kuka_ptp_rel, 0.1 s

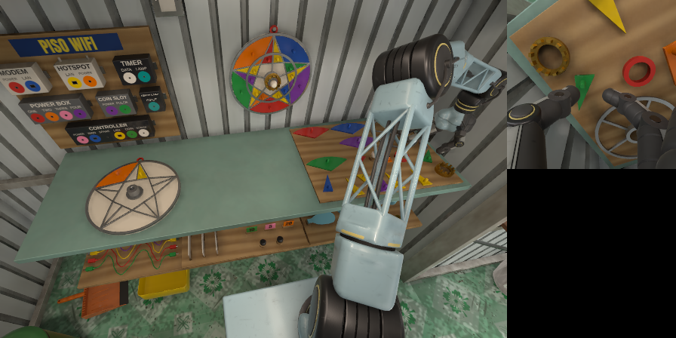R joints 27 53 -46 73 38 70 -131, 555 -637 82, 0 1 -100, 56 83 1, 30, tips 0 -28 176, 30 122 159, 0 26 178, -30 122 159. Torso joints 335. Base. Camera 17 188 724, 65 -13 -75, -19 -98 0

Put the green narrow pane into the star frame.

PTP_REL {A1 -0.07, A2 0.90, A3 -0.97, A4 -0.39, A5 1.21, A6 0.27, A7 -0.65}
GRIP(30.9)
SET_torso({t1 1.3})
